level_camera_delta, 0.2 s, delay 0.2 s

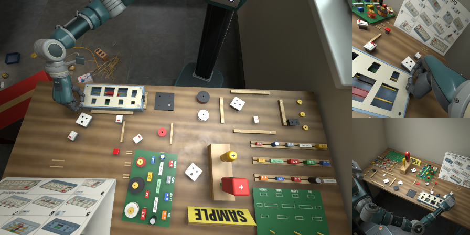R -393 627 273, 13 99 -7, -10 -6 -99, 0, tips 18 34 106, 19 55 108, 6 44 71, -10 41 64, -21 40 58. Base. Camera 667, 0 95 33, 100 -1 0

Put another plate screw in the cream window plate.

R500503500500500500501t500502499i500499499m500500500r500500500l500500500 B500500500
